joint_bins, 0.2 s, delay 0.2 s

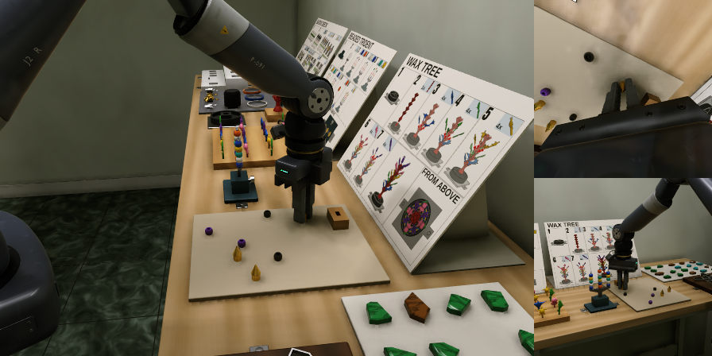R joints 13 56 70 0 53 -112, 586 -117 22, 0 0 -100, 99 17 0, 13. Torso joints 546. Base. Camera 102 -608 420, 57 70 -43, 77 -63 -1

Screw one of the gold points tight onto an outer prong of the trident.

126 122 128 128 134 124 1 128 128 128 128
